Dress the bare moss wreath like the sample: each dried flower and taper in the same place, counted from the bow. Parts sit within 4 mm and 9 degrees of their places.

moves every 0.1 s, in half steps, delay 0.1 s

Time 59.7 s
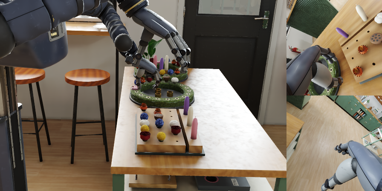C520 R512558462500600500598500482096t515488623i521606624m504606625r487607622l472604602e432533413 L508627616499598521400500492048t515485625i524422625m506421625r490460566l479461560e458556677

L493530491
L498510499
hold
L500500500
L500502500
L500516500
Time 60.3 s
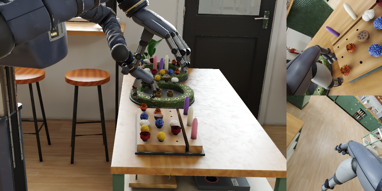C520 R512558462500600500598500482096t515488623i521606624m504606625r487607622l472604602e432533413 L506634612498598521400500493048t515485625i524422625m506421625r490460566l479461560e460562675

L498534499
L498542499
L500542500t500495500i500504500m500504500
L502532501t500494500i500505500m500505500
L500520500i500505500m500505500
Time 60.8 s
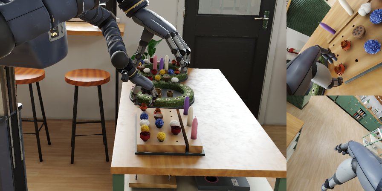C520 R512558462500600500598500482096t515488623i521606624m504606625r487607622l472604602e432533413 L506643612498598521400500493046t515484625i524423625m506422625r490460566l479461560e460566673

L499510502t500495500i500505500m500505500
Lt500495500i500505500m500505500
L500500500t500495500i500505500m500505500
Lt500498500i500501500m500501500
Lt500494498i499502499m500502499r500500499l500500499
